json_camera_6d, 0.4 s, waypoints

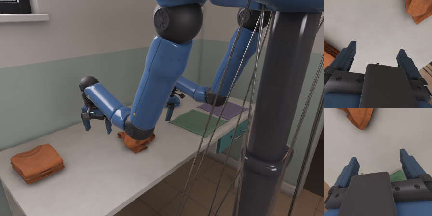R 6 43 1363, -23 94 26, -51 -35 79, 94. L -288 95 1075, 2 84 55, 97 11 -20, 94. Base. Camera 1484, 2 -92 -40
{"right": {"position": [0.006, 0.043, 1.363], "rotation": [-0.827, -0.049, -0.560, -0.511, -0.348, 0.786], "gripper": 0.094}, "left": {"position": [-0.288, 0.095, 1.075], "rotation": [0.225, -0.537, 0.813, 0.974, 0.108, -0.198], "gripper": 0.094}, "base": [0.000, 0.000, 0.000]}

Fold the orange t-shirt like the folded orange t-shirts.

{"right": {"position": [0.000, 0.062, 1.333], "rotation": [-0.924, -0.068, -0.376, -0.325, -0.375, 0.868], "gripper": 0.075}, "left": {"position": [-0.288, 0.095, 1.075], "rotation": [0.225, -0.537, 0.813, 0.974, 0.108, -0.198], "gripper": 0.094}, "base": [0.000, 0.000, 0.000]}
